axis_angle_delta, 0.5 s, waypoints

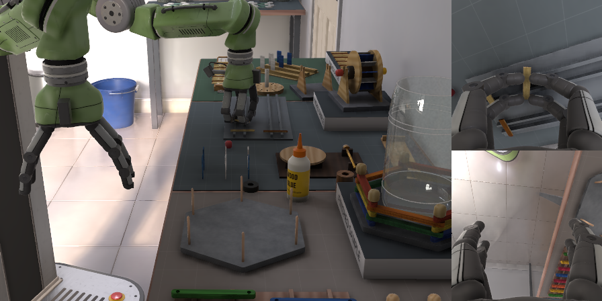R 461 -417 129, 0 0 -100, 89 45 0, 126, tips 18 -74 147, 18 74 147, -18 74 147, -18 -74 147. L 500 196 11, 0 0 -100, 1 100 0, 5, tips 19 10 131, 18 -11 131, -18 -11 131, -18 11 131. Base. Camera 951 -1079 503, -33 86 -39, 93 35 -1

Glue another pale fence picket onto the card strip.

right position: 0.0 0.0 0.0; rotation: -0.91 -0.40 -0.06 0.1
left position: -0.2 0.4 1.1; rotation: 0.04 0.41 0.91 0.3; gripper: 0.0; thumb: 0.0 -0.2 -0.3; index: 0.0 0.5 -0.4; middle: 0.0 0.5 -0.4; ring: 0.0 -0.5 -0.4
base: 0.0 0.0 0.0
